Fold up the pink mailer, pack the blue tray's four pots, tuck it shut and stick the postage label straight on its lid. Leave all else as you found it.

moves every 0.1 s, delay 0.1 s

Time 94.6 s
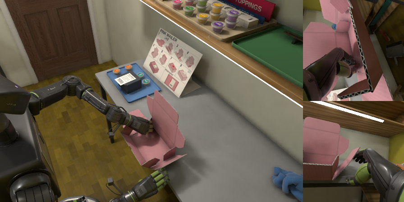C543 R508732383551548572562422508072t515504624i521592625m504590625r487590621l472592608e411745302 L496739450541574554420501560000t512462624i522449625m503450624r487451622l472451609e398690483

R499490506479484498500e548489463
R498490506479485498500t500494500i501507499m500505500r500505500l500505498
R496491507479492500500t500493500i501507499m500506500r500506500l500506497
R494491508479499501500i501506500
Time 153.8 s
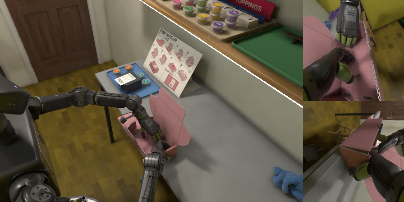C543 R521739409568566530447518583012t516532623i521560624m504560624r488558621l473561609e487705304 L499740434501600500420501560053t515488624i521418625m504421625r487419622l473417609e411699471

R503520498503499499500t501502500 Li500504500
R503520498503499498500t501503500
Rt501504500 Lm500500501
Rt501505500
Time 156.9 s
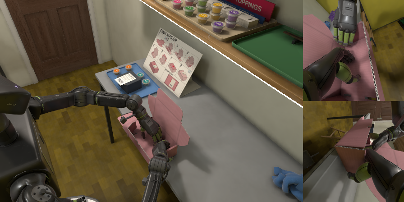C543 R521736408560571537444503583034t515522624i521572625m504571625r488572622l472574609e487704300 L499740434500600500420500560053t514487624i521418625m504421625r487419622l473417609e410699471

R489479492499500504500 L491490502500498501500t501503500i500499500m500496500r500497500e495493508
R487478491499500504500 L490478500t501505500i500499500m500495500
R487478491500500503500 L489466498501499500500m500497501l500498500
R487479491500500503500 L488460496r500499500
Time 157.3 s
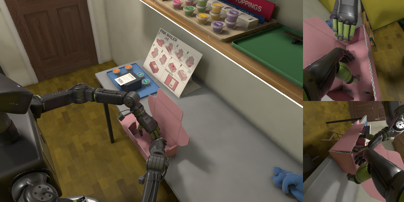C543 R517728404557574537444501583043t515518624i521577625m504576625r488577622l472578609e487701297 L496734434499600499419500558058t515490624i521417625m504416625r487416622l473415609e408697474

R488480491499500504500 L489459496
R489480494499501506500t500496500i500504500m500505500r500504500l500504500 L489462498499499500500t500505500i500494500m500495500r500494500l500495500
R489485504496506514500 L487476510497491500500t500516501i500483500m500484500r500486500l499486496
R488491514492512522500l500503500 L486490524494482500500t500515500r500487500
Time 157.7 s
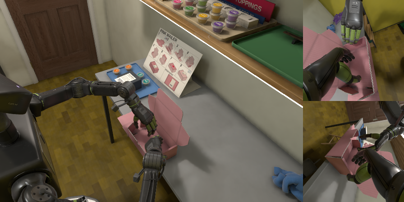C543 R512720401551579534446498584048t515516624i521579625m504579625r488579622l472581609e488697294 L491718433500600499417500556067t515494624i521412626m504412626r487412622l473409608e408690477

R487494519490514525500 L485497531492478500500r500490500
R488494519489514526500 L485498532493477500500t500503499
R490496517489514526500 L485498530493478500500
R492500517491514524500 L485498529493478500500e471499512
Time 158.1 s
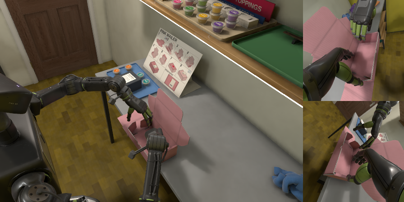C543 R506718408522597512467495594052t515514624i521580625m504581625r488581621l473583609e493695309 L485716446502599489403505526092t515507624i521399625m504400626r487399622l472400605e396691484

R494511522494510516500 L485498529493478499500
R496524527497505508500 L485500528493478499500
R500535526499502503500 L487507526493478500500
R504540520e494513518 L489513524494478499500
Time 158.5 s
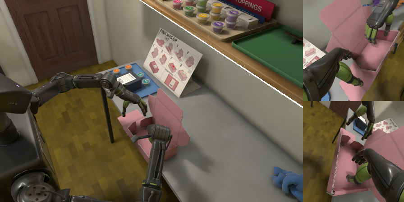C543 R504728420501600502480498598052t515514624i521580625m504581625r488581621l473583609e493697325 L478717460509597478401507487093t515507624i521399625m504400626r487399622l472400605e380692489

R504536511 L490523519495479498500
R503528504 L492530514495480498500
R502521500 L493534511495482497500
R501516499 L494532510496483497500
